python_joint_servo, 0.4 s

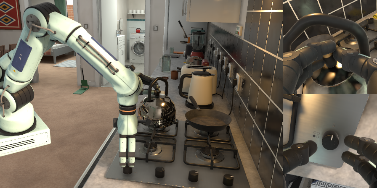R joints 55 14 1 100 -31 58 62, 336 -696 977, 0 0 -100, -55 -83 0, 42, tips 0 -33 177, 15 33 178, -15 32 178. L joints -37 62 2 78 116 30 -84, 660 -435 1117, 37 -90 -25, -92 -31 -26, 4, tips 0 17 176, 15 1 175, -15 -20 179. Torso joints 535. Camera -127 -1427 1490, 55 78 -30, 82 -57 2
right.servo_j([0.959, 0.246, 0.010, 1.752, -0.546, 1.008, 1.087])
right.gripper.move(0.042)
right.move_thumb(0.000, -0.033, 0.177)
right.move_index(0.015, 0.033, 0.178)
right.move_middle(-0.015, 0.032, 0.178)
left.servo_j([-0.638, 1.084, 0.038, 1.364, 2.020, 0.520, -1.469])
left.gripper.move(0.004)
left.move_thumb(0.000, 0.017, 0.176)
left.move_index(0.015, 0.001, 0.175)
left.move_middle(-0.015, -0.020, 0.179)
torso.move(0.535)

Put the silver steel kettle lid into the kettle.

right.servo_j([0.961, 0.278, 0.001, 1.769, -0.534, 0.947, 1.110])
right.gripper.move(0.039)
right.move_thumb(0.000, -0.032, 0.176)
right.move_index(0.015, 0.030, 0.178)
right.move_middle(-0.015, 0.030, 0.178)
left.servo_j([-0.638, 1.085, 0.038, 1.363, 2.019, 0.520, -1.467])
left.gripper.move(0.012)
left.move_thumb(0.000, 0.022, 0.176)
left.move_index(0.015, -0.006, 0.176)
left.move_middle(-0.015, -0.026, 0.178)
